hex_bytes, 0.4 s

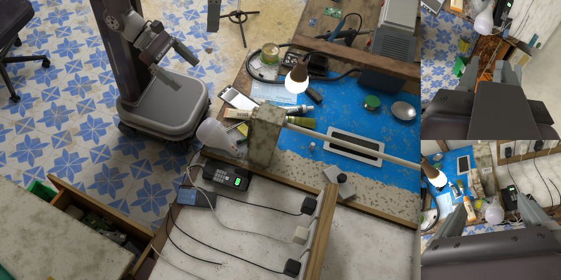R -64 729 678, 75 54 -38, -43 -4 -90, 94. L 12 673 800, -6 83 -56, -10 -56 -82, 44. Camera 1771, 1 85 53, 100 -1 0

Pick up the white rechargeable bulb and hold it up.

80E7C18C976A8AB9140006D2A5E8496756395D8875
